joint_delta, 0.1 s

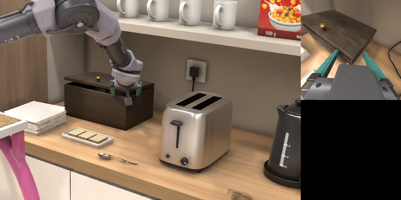R joints -34 64 48 93 -137 -19 75, 371 629 142, -48 67 -57, 81 58 0, 80. Camera 1317 -737 632, -50 81 -30, 85 53 4

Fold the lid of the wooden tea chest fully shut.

R506509501508511508475500
